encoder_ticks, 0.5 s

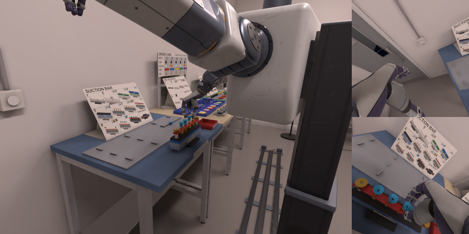R joints 73 57 -94 134 36 -71 76, 442 -153 988, -1 3 -100, 98 19 -1, 20, tips 15 29 125, 24 65 125, 6 63 126, -10 42 60, -22 40 55. L joints 157 73 -101 122 98 -115 70, 353 353 1378, 0 0 -100, -88 -48 0, 96, tips 15 12 123, 21 -106 124, 4 -106 125, -13 -107 122, -28 -104 102. Torso joints 784. Base. Camera -115 624 1257, 62 -74 -28, -77 -64 1
2877,2697,984,3575,2452,1245,2917,20,15,29,125,24,65,125,6,63,126,-10,42,60,-22,40,55,3837,2879,897,3440,3164,739,2848,96,15,12,123,21,-106,124,4,-106,125,-13,-107,122,-28,-104,102,784,0,0,2048

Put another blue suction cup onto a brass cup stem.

2866,2696,980,3570,2438,1251,2920,4,14,34,124,24,62,124,6,60,125,-10,42,60,-22,40,55,3837,2879,897,3440,3163,739,2848,96,15,12,123,21,-106,124,4,-106,125,-13,-107,122,-28,-104,102,784,0,0,2048
